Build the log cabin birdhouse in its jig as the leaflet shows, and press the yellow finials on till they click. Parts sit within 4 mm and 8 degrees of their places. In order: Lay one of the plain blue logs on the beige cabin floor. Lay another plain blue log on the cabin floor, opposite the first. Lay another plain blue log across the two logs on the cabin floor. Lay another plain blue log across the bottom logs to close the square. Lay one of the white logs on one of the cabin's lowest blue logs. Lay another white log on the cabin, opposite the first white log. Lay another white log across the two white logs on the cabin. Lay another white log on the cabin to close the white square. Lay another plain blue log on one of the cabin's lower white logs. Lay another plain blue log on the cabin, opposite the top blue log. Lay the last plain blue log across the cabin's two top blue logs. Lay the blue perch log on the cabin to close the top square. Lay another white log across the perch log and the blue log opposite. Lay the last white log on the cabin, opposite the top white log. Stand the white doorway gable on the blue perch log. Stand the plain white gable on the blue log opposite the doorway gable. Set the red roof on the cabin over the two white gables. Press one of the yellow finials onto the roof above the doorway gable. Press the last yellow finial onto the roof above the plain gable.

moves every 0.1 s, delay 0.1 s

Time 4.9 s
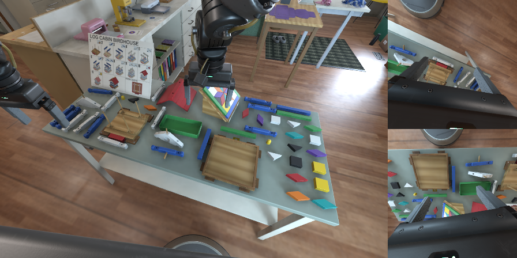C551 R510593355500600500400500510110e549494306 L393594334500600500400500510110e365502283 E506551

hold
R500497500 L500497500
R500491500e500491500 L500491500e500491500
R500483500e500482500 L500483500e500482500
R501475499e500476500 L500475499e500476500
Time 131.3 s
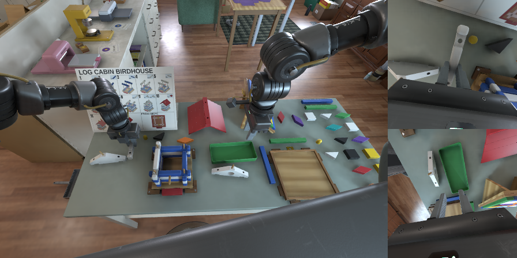C554 R549628341500600500495500600030e601528339 L433661349500600500600500505017e396558313 E488554

L534457485
L536458484e517470506
L537460483
L538461483
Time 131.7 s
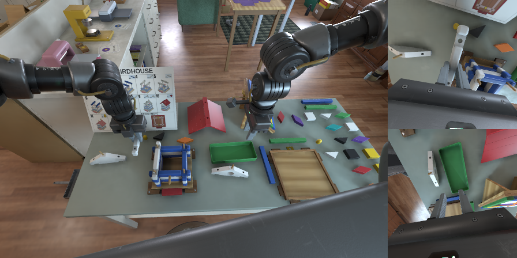C554 R548628341500600500495500600030e601528339 L445643343500600500600500505017e399547314 E488554

R500500500 L541471481
L547483479e537479508
L551494477e544485509
L552499477e546494509
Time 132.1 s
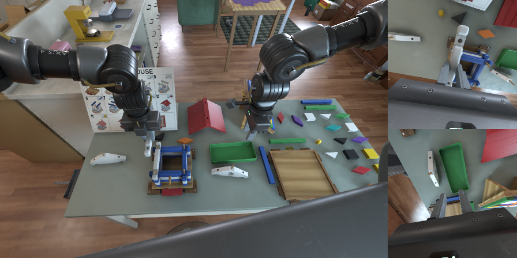C554 R548628341500600500495500600030e601528340 L462632336500600500600500505017e409538317 E488554

L552501477
L551505477
L542512481
L528520487
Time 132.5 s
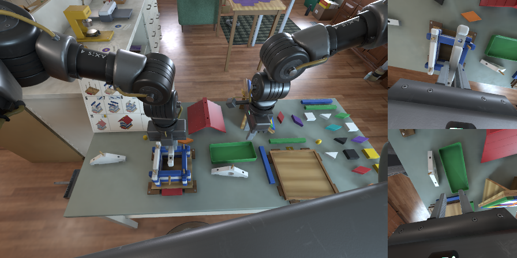C554 R548628341500600500495500600030e601528339 L480631328500600500600500505017e428537321 E488554

L513520494
L504512498
hold
hold
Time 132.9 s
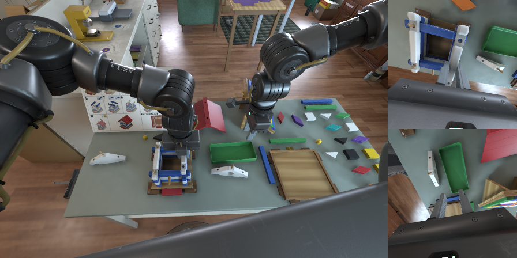C554 R548628341500600500495500600030e601528339 L490639324500600500600500505017e436543322 E488554

hold
L500504500500501500500
L499508501
L499511501
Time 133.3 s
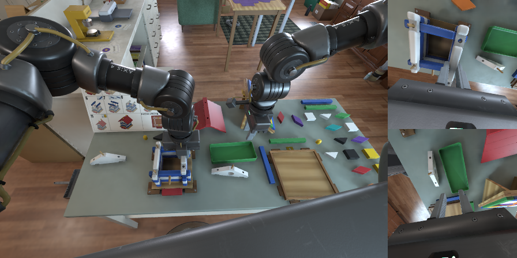C554 R548628341500600500495500600030e601528340 L490639324500600500600500505017e435544322 E488554

L499512500
L500515499
L500517500
L500518501
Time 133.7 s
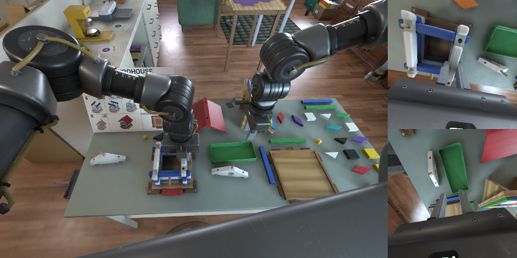C554 R548628341500600500495500600030e601528339 L490643324500600500600500504017e436548322 E488554

L499516500
L500510500
hold
hold
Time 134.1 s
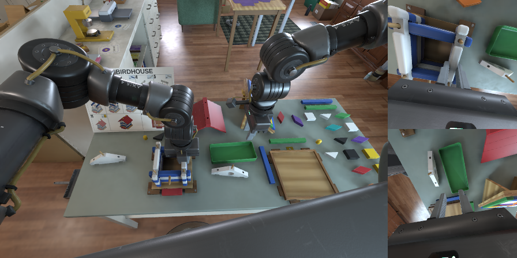C554 R548628341500600500495500600030e601528339 L490650324500600500600500505017e437552322 E488554

hold
L500502499500500500513
hold
hold
